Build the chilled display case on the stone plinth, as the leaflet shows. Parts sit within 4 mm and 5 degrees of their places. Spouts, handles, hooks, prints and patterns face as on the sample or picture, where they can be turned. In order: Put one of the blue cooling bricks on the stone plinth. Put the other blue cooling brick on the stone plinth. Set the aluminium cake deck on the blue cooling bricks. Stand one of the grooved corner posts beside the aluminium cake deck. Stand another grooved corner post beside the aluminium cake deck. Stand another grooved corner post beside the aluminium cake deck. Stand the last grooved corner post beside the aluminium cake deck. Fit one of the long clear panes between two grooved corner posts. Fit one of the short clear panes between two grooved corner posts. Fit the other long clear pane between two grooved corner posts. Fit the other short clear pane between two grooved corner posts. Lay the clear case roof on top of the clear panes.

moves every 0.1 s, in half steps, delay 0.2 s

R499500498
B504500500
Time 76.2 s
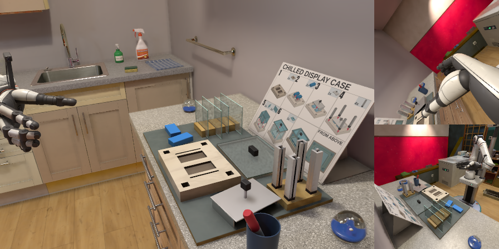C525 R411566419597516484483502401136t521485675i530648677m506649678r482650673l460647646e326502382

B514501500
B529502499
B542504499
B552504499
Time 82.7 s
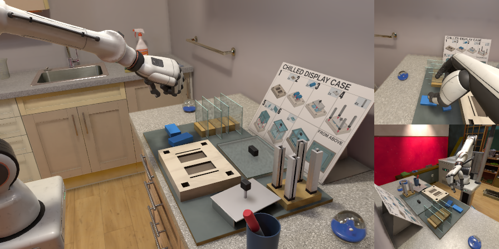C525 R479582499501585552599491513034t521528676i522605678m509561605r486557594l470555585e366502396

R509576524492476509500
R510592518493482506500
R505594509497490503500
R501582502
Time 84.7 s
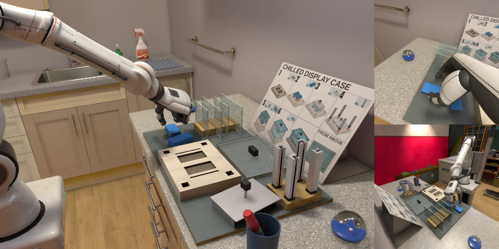C525 R481613505485589543594500534034t521528676i522605678m509561605r486557594l470555585e388504411

R494534500t501503500i500497500
R496532499500500500500t501506500i500495500
R498522499
R499508498t500504500i499495500
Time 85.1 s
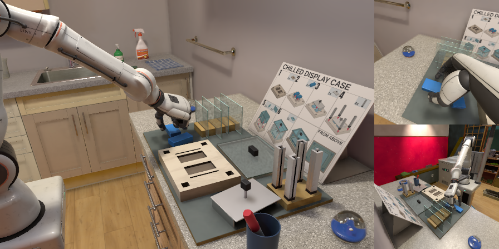C525 R480620505484589542594501535032t521530676i522603678m509561605r486557594l470555585e390505413

Rt499504500i499495500
R499498496t500503500i500495500
Rt500504500i500494500
Rt501505499i501493498m500501500r500500499
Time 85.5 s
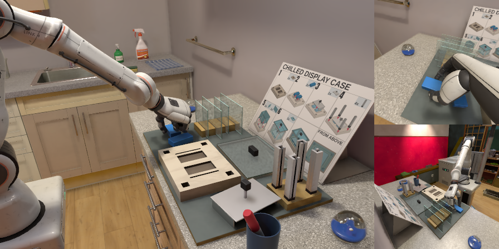C525 R480622505484589542594501534024t521535676i521599678m509561605r486557594l470555585e392505414

Rt502519495i503480494m500500496r500500496l501501497
R499496498t503532490i505469489m500499495l501501496
R499486498t503535488i505467488m500500495r500500496
R499472498t503535489i504466488m500500495r500500496l501501496
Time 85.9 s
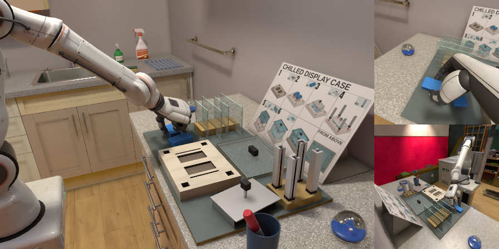C525 R480622505484589542594501534021t521536676i522595678m509562604r486557593l470556584e392505414

R501452489500504500500m500500496r500500496
R504436478500510500500m500500496r500501496l500501497
R510430457500518500500m500500496r500501496l500501497
R517440439500526500500m500500496r500501496l500501497
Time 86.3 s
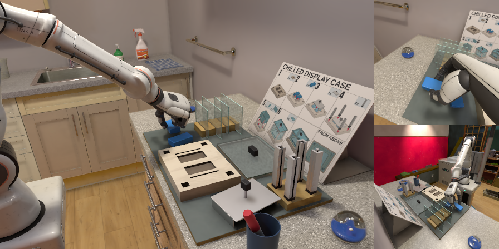C525 R480615504485589543595500532019t521537676i521595677m509561597r486557587l470557578e389504412

R522454427500532500500m500500496r500501496l500501497
R523470422498534501500
R522478425498534501500m500502498r499502498l500501498
R517482432498534501500
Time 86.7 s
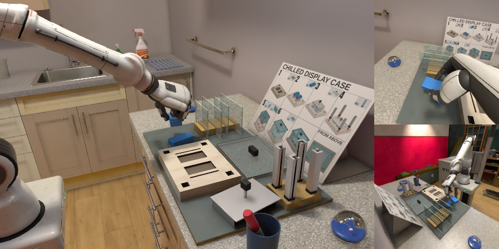C525 R484604493493589545599500515020t521537676i521595677m509561592r486558582l469559575e378502404

R515484439498534501500m500502498r499502498
R513488444496534501500
R512490449496534499500
R510490451498536499500
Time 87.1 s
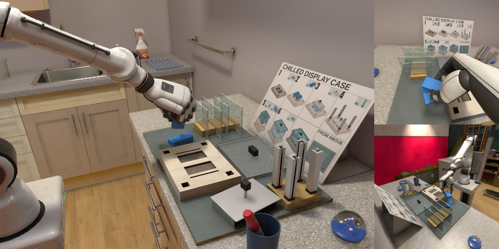C525 R489599477505589546599501486021t521537676i521595677m509564589r486560580l469560573e371502400

R509492453498538501500
R508494458498536501500
R508496462498536499500
R506498465498536501500
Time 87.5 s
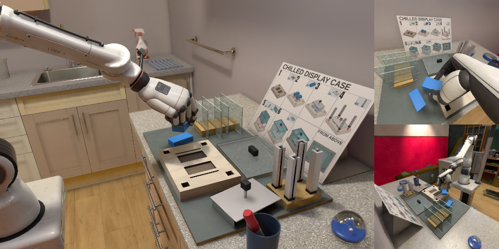C525 R492597467517589542592501460021t521537676i521595677m509564589r485560580l469560573e367502398

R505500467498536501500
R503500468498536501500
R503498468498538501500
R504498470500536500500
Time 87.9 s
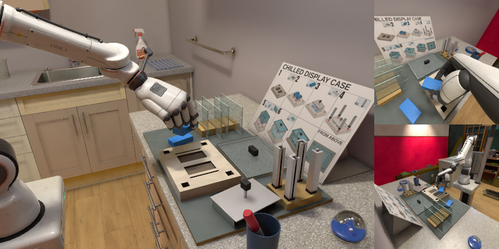C525 R494597459528589535578500437021t521537676i521595677m509564589r485560580l469560573e368502398

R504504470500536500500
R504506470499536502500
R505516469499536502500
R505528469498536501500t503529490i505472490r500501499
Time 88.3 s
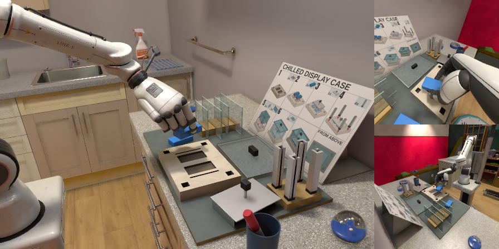C525 R495596452537589527558500418021t521537676i521595677m509564589r485560580l469560573e372502400

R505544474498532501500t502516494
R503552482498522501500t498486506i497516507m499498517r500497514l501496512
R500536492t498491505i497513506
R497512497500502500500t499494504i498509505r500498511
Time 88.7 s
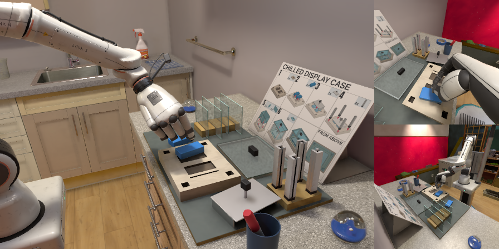C525 R497602446542589517538500407000t523558671i525573672m509564588r486561579l469560573e379503406

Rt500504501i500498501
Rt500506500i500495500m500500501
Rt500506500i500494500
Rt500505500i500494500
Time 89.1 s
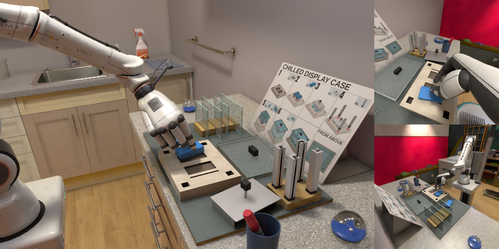C525 R497607445543589515534500406000t521552677i523583678m508562605r486557594l469556584e382503408

Rt500497500i500501500
R498496501500498500500t500489500i499508499
R495490506500494500500t500484500i498515500
R494486516500484500500t500483500i499517500
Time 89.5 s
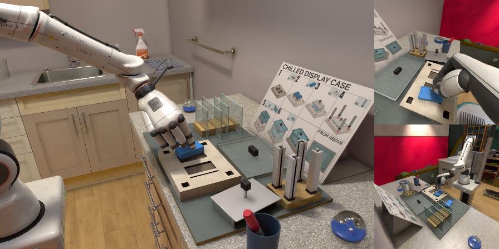C525 R497606445543589515534500406000t521554677i523580678m509562606r486557594l469556585e382503408

R495486526502474499500t500483500i499518500
R496494520502478499500t500487500i500513500
R498506507
R501510502
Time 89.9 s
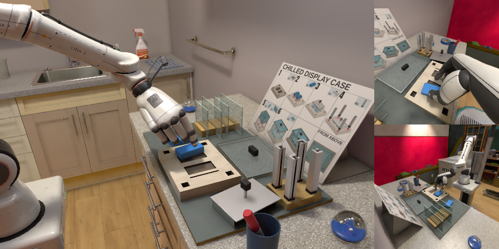C525 R496604450540589521547500412027t521533677i522601678m509562606r486557594l469556585e379503406

hold
hold
R497498497500498500500
hold
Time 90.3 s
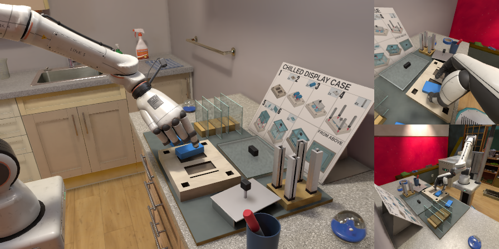C525 R496606451540589522548500412034t521528677i522605678m509562606r486557594l469556585e379503406

R499500498
R500506500
R500512500501500502500
R499522498
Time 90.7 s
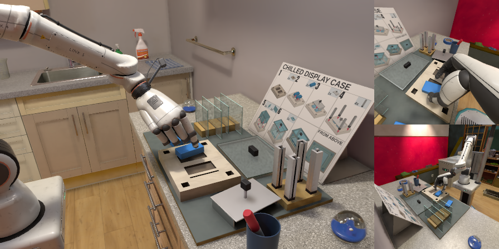C525 R496606451540589522549500413034t521528677i522605678m509562606r486557594l469556585e378503406

R499530498t500503500i499498500
R498528499t500506500i499495500
R498520499
R499510498t500505500i500494500
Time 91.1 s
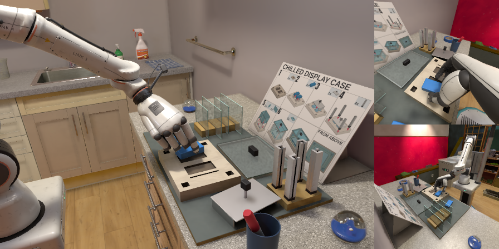C525 R496611451539589522549501413032t521530677i521604678m509562606r486557594l469556585e380503407

Rt500504500i500494500
Rt500504500i500494500
Rt500499500i500497500
Rt501510498i501489497m500500498r500500499l501500499
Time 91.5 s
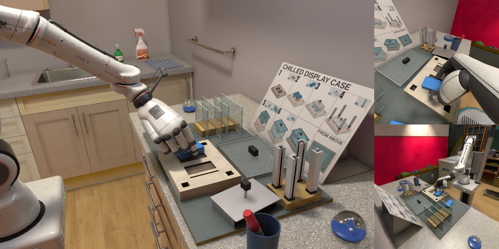C525 R496613451539589522549501413023t521535677i521598679m509561605r486557594l469556585e382503408

Rt502524494i503476493m500500496r500500496l501500496
Rt503536488i505465487m500500495
R499492498i505467488m500500495r500500496l501501496
R499484496500502500500t504536488i506465488m500500495r500500496l501501496
R503478489500512500500m500500496r500501496
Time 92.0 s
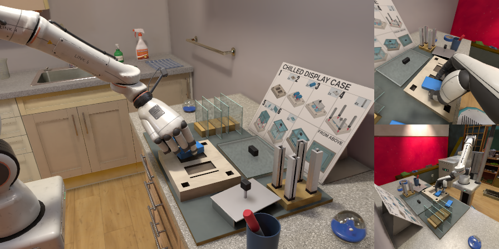C525 R496613451539589522549501413020t521537676i522595678m509562602r486557591l470556582e382503408

R506476479500522500500m500500496r500501496l500501497
R508486477500522500500m500500496r500501496l500501497
R504496480499518498500m500500496r500501496l500501497
R500508487m500500496r500501496l500501497
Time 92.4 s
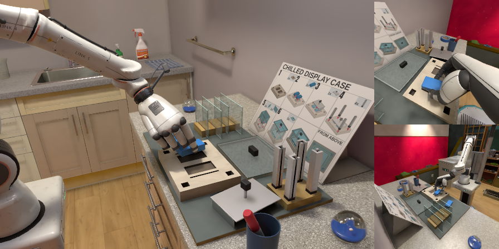C525 R497610448541589519541501409019t521538676i523595678m509562596r486558585l470557577e382503408

R499512496500504500500
R499510498m500502498r499502498l500501498
hold
hold
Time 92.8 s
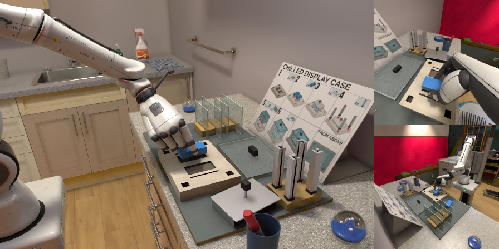C525 R497611445543589515533500406019t521538676i523595678m509562591r486559581l469559573e384503410

hold
hold
R498502499
R498506499501502502500
R498508501
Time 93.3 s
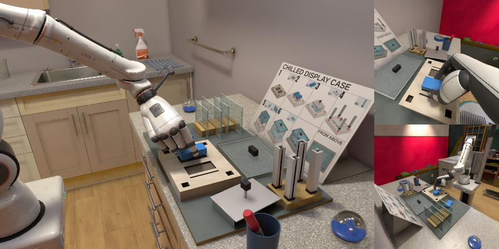C525 R498611445543589515533500406020t521538676i523595678m509564590r486560580l469559572e384504410

R498510501
R498510499
R499510498
R499506498
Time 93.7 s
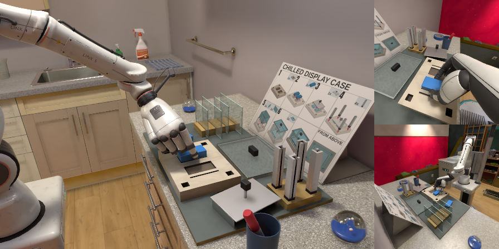C525 R497614446542590515532501405020t521538676i523595678m509564590r486560580l469559572e386504411

R499506498
R499498498
hold
hold
Rt505535488m500500499r500501499
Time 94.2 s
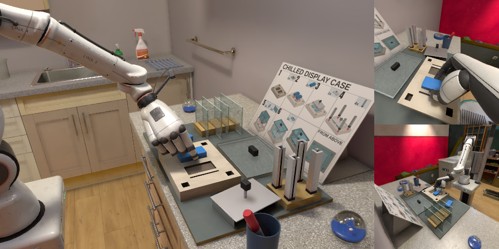C525 R497615446542589515532501405020t522538676i523596678m509564590r486560580l469559572e386504412

hold
hold
Rt502520495i502480494
R499496498t500502500i500498500m500500501
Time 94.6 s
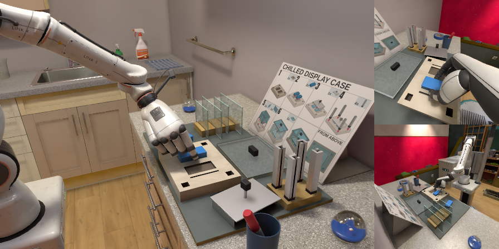C525 R497615446542590515532501405020t522538676i523595678m509564589r486561579l469559572e386504412

Rt499499500i500501500
R499496498t500499500i501501500
R498488499t500499500i500501500
R498476499t500498500i500502500
R497460505500498500500t500496500i500503500r500499501l500500501
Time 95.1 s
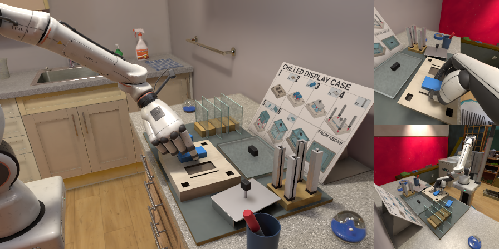C525 R497614446542590515532501405024t521536677i523598678m509564590r486561579l469559572e386504412

R494454516500496500500t500497500i499502500m500499507r500499502l500499502
R488470543500492500500t500494500i499505500m500498510r500498508l501497507
R483496570500488500500m500498511r500498506l502496507
R482510587499484498500m500500508r500499504l501498507
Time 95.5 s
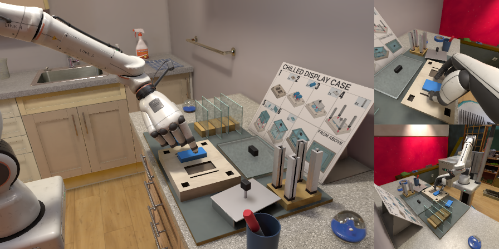C525 R497607448542589516534501406028t521533677i523600678m509563592r486560580l468559573e383503409

R479516590499482498500r500498505l501500505
R477518592502482499500m500501503l500501504
R476518588502482499500r500499504l500500503
R478516582502482499500m500500501r500500503
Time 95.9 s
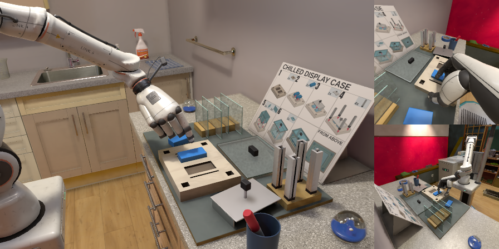C525 R493608465541589519544499410034t521528677i522605678m509562604r486557588l470555582e385504414

R482514566502486499500r500501502
R489516539502492501500r500501502l501500500
R496518514502496501500
R499512498
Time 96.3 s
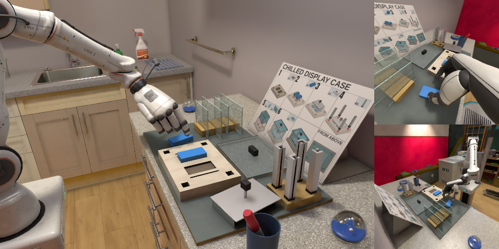C525 R488612483539589524553499416034t521528677i522605679m509562605r486556593l469555585e387506421

hold
hold
hold
R499504498
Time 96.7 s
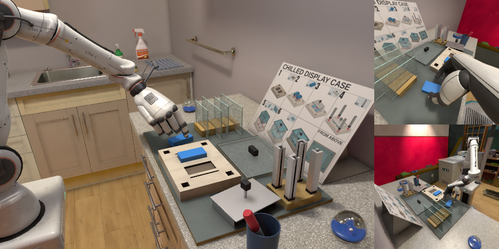C525 R487614486538589525555500416034t521528677i522605679m509562605r486557594l470556585e388506423

R500512500500498500500
R500524500
R499530498t500503500i499496499
R499526498t500505500i499494499
